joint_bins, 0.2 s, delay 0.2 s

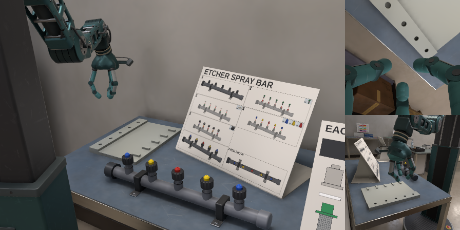R joints -3 33 67 -4 -74 -170, 569 23 167, -24 3 -97, -96 11 24, 35, tips 0 -26 152, 22 13 152, -22 13 152. Torso joints 834. Base. Camera -610 -416 556, 92 15 -37, 14 -99 -6

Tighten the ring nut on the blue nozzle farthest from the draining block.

128 125 136 128 124 128 60 128 128 128 128 128 128 128 128 128 128 118 128 128
